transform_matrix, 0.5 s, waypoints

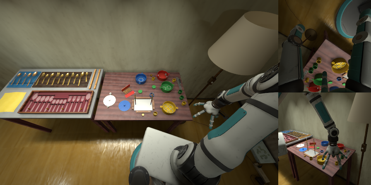R 469 -186 180, 0 0 -100, 0 100 0, 158, tips 0 -90 147, 112 -37 130, 53 73 147, -53 73 147, -112 -37 130. Base. Camera 8 208 968, 51 17 -84, 32 -95 0
matrix: -1.000 0.000 -0.002 0.469 0.000 1.000 0.000 -0.186 0.002 0.000 -1.000 0.180; gripper: 0.158; thumb: 0.000 -0.090 0.147; index: 0.112 -0.037 0.130; middle: 0.053 0.073 0.147; ring: -0.053 0.073 0.147; little: -0.112 -0.037 0.130
base: 0.000 0.000 0.000

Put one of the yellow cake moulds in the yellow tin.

matrix: -1.000 -0.001 -0.001 0.469 -0.001 1.000 0.000 -0.185 0.001 0.000 -1.000 0.188; gripper: 0.136; thumb: 0.000 -0.075 0.147; index: 0.113 -0.037 0.129; middle: 0.044 0.060 0.147; ring: -0.044 0.060 0.147; little: -0.113 -0.037 0.129
